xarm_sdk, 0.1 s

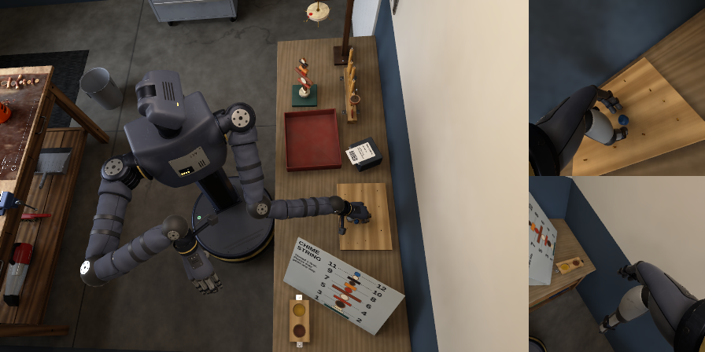R 496 -74 1263, 0 0 -100, 100 0 0, 96, tips 15 -12 123, 21 106 124, 4 106 125, -13 107 122, -28 104 102. L 482 515 826, 0 0 -100, -40 -92 0, 35, tips 15 -22 125, 24 -72 125, 6 -72 125, -10 -40 66, -21 -39 60. Camera 783 125 2424, -39 7 -92, 43 90 -12
right.set_servo_cartesian([496.5, -73.9, 1262.6, -180.0, 0.0, 90.0])
right.set_gripper_position(850)
right.move_thumb(14.9, -12.0, 123.1)
right.move_index(21.1, 105.6, 124.2)
right.move_middle(3.9, 106.2, 125.3)
right.move_ring(-12.5, 106.7, 121.6)
right.move_little(-28.1, 104.4, 102.2)
left.set_servo_cartesian([481.8, 515.1, 825.5, -179.8, 0.0, -23.7])
left.set_gripper_position(312)
left.move_thumb(15.2, -21.7, 124.7)
left.move_index(23.6, -72.1, 125.0)
left.move_middle(6.3, -71.8, 124.8)
left.move_ring(-9.9, -40.3, 66.3)
left.move_little(-21.4, -39.1, 59.8)

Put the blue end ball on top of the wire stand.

right.set_servo_cartesian([496.6, -73.7, 1262.7, -180.0, 0.0, 90.0])
left.set_servo_cartesian([483.1, 516.0, 814.3, -179.8, 0.0, -23.7])
left.set_gripper_position(315)
left.move_thumb(15.3, -21.7, 124.7)
left.move_index(23.6, -72.2, 125.0)
left.move_middle(6.2, -71.8, 124.8)
left.move_ring(-9.9, -41.0, 66.0)
left.move_little(-20.3, -39.1, 59.6)
